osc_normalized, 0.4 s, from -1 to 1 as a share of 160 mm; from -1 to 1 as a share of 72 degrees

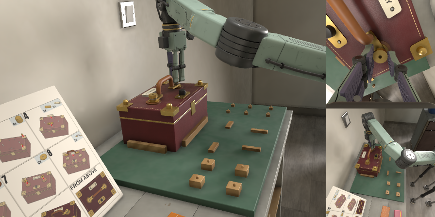R 793 -21 984, 0 0 -100, 87 -48 0, 24. Camera 333 851 1223, 48 -81 -34, -87 -48 -8

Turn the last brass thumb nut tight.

[0.005, 0.001, -0.001, 0.001, -0.001, 0.305, 0.34]
